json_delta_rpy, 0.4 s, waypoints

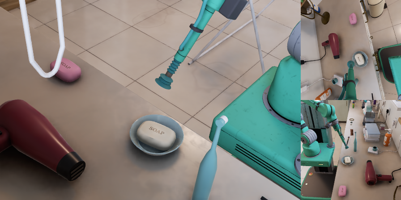R 213 367 972, 18 43 -89, -3 -90 -44, 40. Camera -104 814 1425, 45 -59 -67, -75 -66 7

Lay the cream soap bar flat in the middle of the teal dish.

{"arm": {"position": {"x": 0.1, "y": 0.7, "z": 1.3}, "rotation": {"roll": 0.2, "pitch": 0.0, "yaw": 0.0}}}
